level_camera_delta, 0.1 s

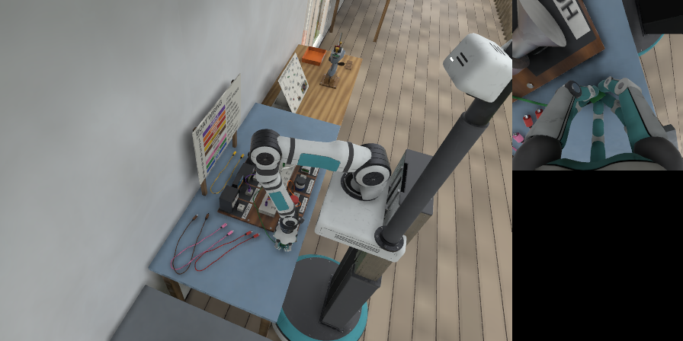R 188 1369 726, 0 100 0, -25 0 -97, 12, tips 0 -11 145, 17 -7 147, 8 13 146, -8 13 145, -18 -8 147. Base. Camera 2196, 3 76 65, 100 -4 0

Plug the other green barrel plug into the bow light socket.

R509506495500482500488t500508494i480510487m496483490r501484492l518509489 B500500500
